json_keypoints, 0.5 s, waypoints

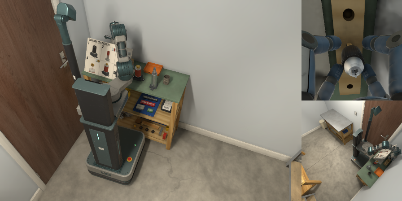R 583 172 108, 9 5 -99, 66 -76 3, 52, tips 0 -36 157, 36 0 157, 0 35 157, -35 0 157. Base. Camera -997 -600 1449, 63 17 -76, 29 -96 3
{"arm": {"points": [571.5, 167.0, 227.7, 559.0, 199.5, 107.4, 606.2, 145.2, 109.3], "thumb": [0.0, -35.8, 157.5], "index": [35.9, 0.0, 157.2], "middle": [0.0, 35.2, 157.3], "ring": [-35.0, 0.0, 157.1]}, "base": [0.0, 0.0, 0.000]}

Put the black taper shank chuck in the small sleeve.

{"arm": {"points": [571.5, 166.8, 227.9, 565.6, 191.8, 107.8, 599.5, 152.8, 109.2], "thumb": [0.0, -25.1, 157.6], "index": [22.4, 0.0, 157.2], "middle": [0.0, 26.9, 157.5], "ring": [-24.4, 0.0, 157.2]}}
